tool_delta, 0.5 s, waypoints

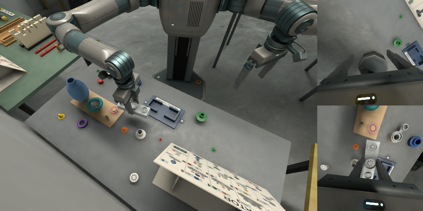R -131 601 356, 0 100 -1, 37 1 93, 45. L 370 501 421, 0 100 0, -90 0 -43, 128. Base. Camera 713, -2 86 52, 100 2 0

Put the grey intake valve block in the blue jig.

R398580524499500518490 L500500501 B500500500
